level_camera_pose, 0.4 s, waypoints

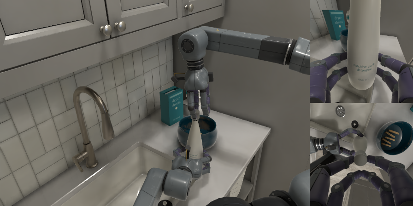R 142 477 790, 12 99 -4, 28 0 96, 26, tips 22 -24 175, 22 21 175, -22 7 175, -22 -6 175. L 115 690 787, 31 34 89, 94 1 -33, 65, tips 22 44 175, 22 -40 175, -22 -44 175, -22 47 176. Camera 1678, -3 48 88, 100 7 0
R536619448512599496528500596026t500500500i500500500m500500500r500500500 L529673447531534589594501467065t500500500i500500500m500500500r500500500

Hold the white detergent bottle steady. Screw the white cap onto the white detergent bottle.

R536621448512599498515500599012t500519493i500472488m500472484r500528484 L529672447530534589595500468050t500485497i500526493m500525494r500473494
